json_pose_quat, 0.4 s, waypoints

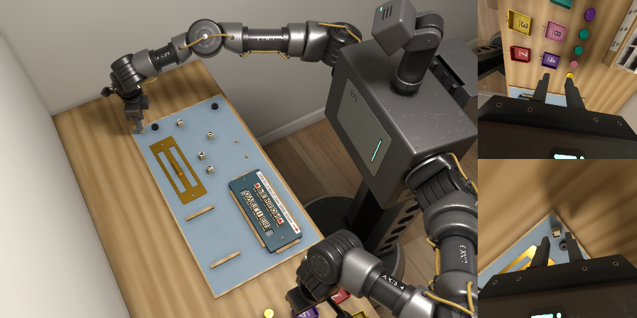R 667 -441 882, 0 0 -100, -29 -96 0, 31. L 420 330 998, 0 0 -100, 99 13 0, 31. Base. Camera 655 539 2061, -18 -51 -84, -94 34 -1
{"right": {"position": [0.667, -0.441, 0.882], "rotation": [0.001, 0.989, -0.147, 0.000], "gripper": 0.031}, "left": {"position": [0.420, 0.330, 0.998], "rotation": [0.000, 0.658, 0.753, 0.000], "gripper": 0.031}, "base": [0.000, 0.000, 0.000]}

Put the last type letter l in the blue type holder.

{"right": {"position": [0.669, -0.439, 0.856], "rotation": [0.002, 0.989, -0.147, 0.000]}}
